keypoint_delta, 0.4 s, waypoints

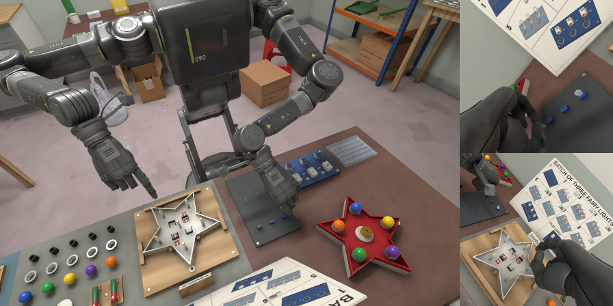R -272 468 340, 0 100 0, 67 0 -74, 0, tips 33 78 94, 29 110 121, 5 40 64, -10 38 59, -22 37 54. L 107 597 332, 31 95 -1, -44 16 89, 0, tips 18 -40 105, 20 -52 108, 6 -43 67, -10 -40 60, -21 -41 54. Base. Camera 1420, -6 74 67, 100 8 0

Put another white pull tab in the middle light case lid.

R500500500t500500500i500500500m500499500r500500500l500500500 L572497578498500502498500502t501496498i500503498m500499497r500499497l499499497 B500500500
